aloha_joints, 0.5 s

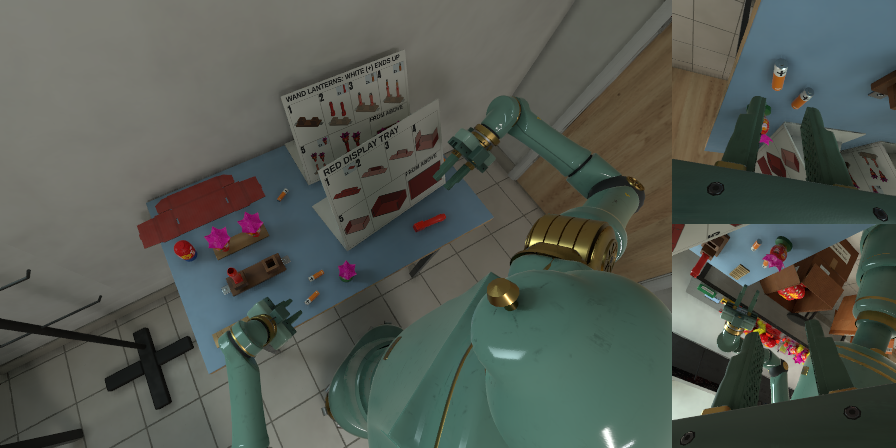R joints -37 58 40 105 -94 107 14, 277 -409 258, 14 80 -59, -76 -29 -58, 34. L joints 25 27 -42 96 -138 84 91, 393 60 86, -3 -63 -77, 98 -15 9, 29. Torso joints 428. Base. Camera 223 131 997, 23 -34 -91, -78 -62 3
[0.437, 0.472, -0.739, 1.673, -2.406, 1.463, 1.584, 0.27, -0.638, 1.016, 0.707, 1.835, -1.645, 1.867, 0.251, 0.31, 0.428, 0.000, 0.000, 0.000]

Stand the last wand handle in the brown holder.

[0.452, 0.432, -0.756, 1.606, -2.407, 1.497, 1.633, 0.27, -0.670, 0.941, 0.579, 1.630, -1.813, 1.759, 0.654, 0.31, 0.428, 0.000, 0.000, 0.000]
